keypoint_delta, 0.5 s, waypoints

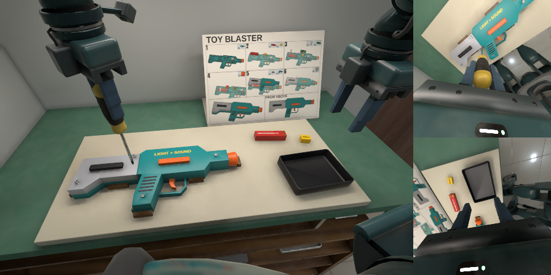R 277 237 316, 1 100 0, 12 0 -99, 52. L -170 202 294, 0 100 0, 73 0 -68, 29. Base. Head -19 43. Camera 459, 0 68 73, 100 0 0

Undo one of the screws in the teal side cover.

R500500500 L510500474458500513541500485 B500500500
